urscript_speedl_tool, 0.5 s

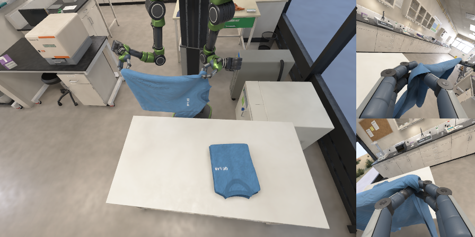R -433 705 896, 3 34 -94, -96 27 6, 0, tips 0 -9 145, 12 5 147, -12 5 146. L 103 696 798, -80 16 -58, -60 -35 72, 0, tips 0 4 145, 12 -4 147, -12 -2 146. Base. Camera 1960, -6 83 56, 100 8 0

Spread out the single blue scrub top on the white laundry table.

speedl(in_tool([-0.065, 0.037, 0.104, -0.08, -0.14, -0.15]), a=5) # right
rq_move(255) # right
set_thumb([0.000, 0.000, 0.000]) # right
set_index([0.000, 0.000, 0.000]) # right
set_middle([0.000, 0.000, 0.000]) # right
speedl(in_tool([-0.064, -0.066, 0.063, 0.26, -0.28, 0.31]), a=5) # left
rq_move(255) # left
set_thumb([0.000, 0.000, 0.000]) # left
set_index([0.000, 0.000, 0.000]) # left
set_middle([0.000, 0.000, 0.000]) # left
set_base([0.000, 0.000, 0.000])
